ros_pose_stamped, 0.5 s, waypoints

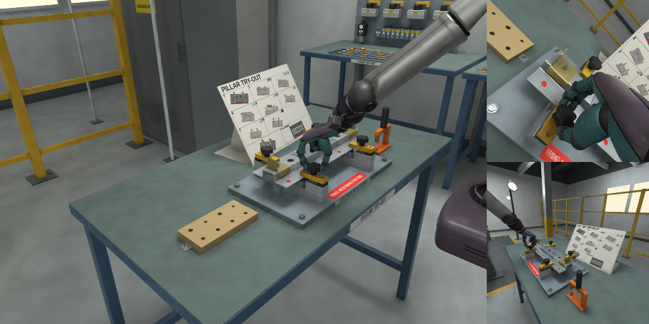R 483 135 107, -1 0 -100, 98 19 -1, 27, tips 11 25 124, 25 66 125, 6 69 125, -10 42 56, -22 41 51. Base. Camera -56 916 591, 65 -62 -45, -70 -71 -4
pose: {position: {x: 0.4834, y: 0.1348, z: 0.1069}, orientation: {x: -0.636, y: -0.772, z: 0.004, w: 0.004}}
gripper: {position: 0.0275}
thumb: {thumb_x: 0.0112, thumb_y: 0.0248, thumb_z: 0.1239}
index: {index_x: 0.0250, index_y: 0.0660, index_z: 0.1254}
middle: {middle_x: 0.0062, middle_y: 0.0686, middle_z: 0.1252}
ring: {ring_x: -0.0097, ring_y: 0.0419, ring_z: 0.0560}
little: {little_x: -0.0218, little_y: 0.0411, little_z: 0.0509}
base: {forward: 0.0000, left: 0.0000, turn_left: 0.000}

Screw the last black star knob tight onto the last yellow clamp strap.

pose: {position: {x: 0.4838, y: 0.1349, z: 0.1074}, orientation: {x: -0.926, y: -0.377, z: 0.001, w: -0.001}}
gripper: {position: 0.0117}
thumb: {thumb_x: 0.0232, thumb_y: 0.0558, thumb_z: 0.1129}
index: {index_x: 0.0210, index_y: 0.0490, index_z: 0.1194}
middle: {middle_x: 0.0056, middle_y: 0.0525, middle_z: 0.1191}
ring: {ring_x: -0.0107, ring_y: 0.0429, ring_z: 0.0561}
little: {little_x: -0.0218, little_y: 0.0421, little_z: 0.0509}
base: {forward: 0.0000, left: -0.0002, turn_left: 0.000}
